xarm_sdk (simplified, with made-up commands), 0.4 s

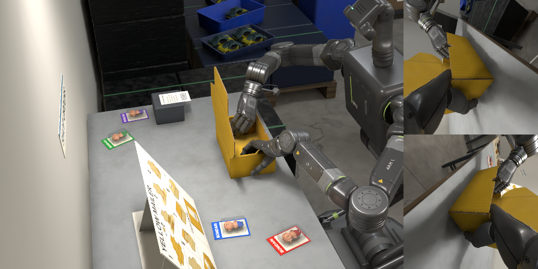R 489 -167 23, 57 -6 -82, 3 100 -5, 5, tips 17 36 124, 21 56 123, 5 57 123, -13 57 122, -27 58 109. L 490 57 22, 56 1 -83, -2 100 0, 13, tips 16 -32 124, 21 -59 124, 4 -61 124, -12 -63 121, -27 -65 109. Base. Camera 842 1309 1085, -12 -81 -58, -98 18 -5
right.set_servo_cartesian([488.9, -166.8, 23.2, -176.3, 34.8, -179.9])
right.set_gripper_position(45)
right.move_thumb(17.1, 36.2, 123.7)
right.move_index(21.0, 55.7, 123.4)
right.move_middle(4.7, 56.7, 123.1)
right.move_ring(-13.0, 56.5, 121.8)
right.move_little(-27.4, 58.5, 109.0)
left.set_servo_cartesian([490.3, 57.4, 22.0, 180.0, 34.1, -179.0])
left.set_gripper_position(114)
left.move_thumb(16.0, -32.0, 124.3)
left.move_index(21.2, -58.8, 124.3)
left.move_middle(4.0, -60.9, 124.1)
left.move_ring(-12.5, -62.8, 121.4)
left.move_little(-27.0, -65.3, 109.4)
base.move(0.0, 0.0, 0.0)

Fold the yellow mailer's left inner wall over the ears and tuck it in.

right.set_servo_cartesian([489.5, -167.5, 17.5, -176.6, 35.2, -179.5])
right.set_gripper_position(0)
right.move_thumb(20.1, 66.2, 109.7)
right.move_index(19.8, 41.7, 117.5)
right.move_middle(4.5, 49.7, 120.0)
right.move_ring(-12.0, 53.5, 120.8)
right.move_little(-27.4, 58.4, 109.0)
left.set_servo_cartesian([496.8, 59.0, 23.8, 179.8, 35.1, -180.0])
left.set_gripper_position(0)
left.move_thumb(18.0, -38.4, 122.1)
left.move_index(21.2, -61.8, 124.3)
left.move_middle(4.1, -63.9, 124.0)
left.move_ring(-12.5, -65.8, 121.4)
left.move_little(-27.0, -68.3, 109.4)
